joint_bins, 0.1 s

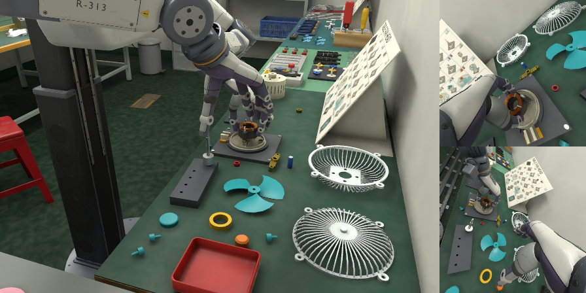R joints 108 75 -118 118 105 -44 -27, 458 -259 193, 0 -1 -100, 49 87 0, 96, tips 15 -12 123, 21 106 124, 4 106 125, -13 107 122, -28 104 102. L joints 45 22 -80 118 11 -97 82, 430 -1 56, 0 0 -100, -100 1 0, 47, tips 15 -15 125, 24 -76 126, 6 -77 126, -10 -43 56, -22 -42 51. Torso joints 731. Base. Camera 628 -820 459, -28 83 -48, 95 32 0

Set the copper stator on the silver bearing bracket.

128 128 128 128 128 128 128 255 128 128 128 128 128 128 128 128 128 128 128 128 128 128 128 127 128 128 127 127 129 128 86 128 128 128 128 128 128 128 128 128 128 128 128 128 128 128 128 128 128 128
